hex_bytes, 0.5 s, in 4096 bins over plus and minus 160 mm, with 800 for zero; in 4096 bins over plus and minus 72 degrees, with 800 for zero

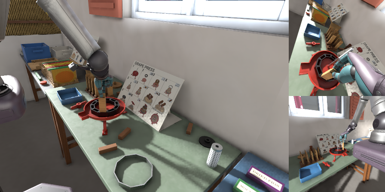R -189 372 728, -1 100 6, -8 -7 99, 4, tips 15 36 125, 23 55 126, 7 54 126, -10 43 56, -22 42 51. Base. Camera 569, 2 46 89, 100 -5 0

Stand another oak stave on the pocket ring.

800800809800800800D227FD7BB80180386E7F980187A7FB8067EC84E7FD7F6840800800800
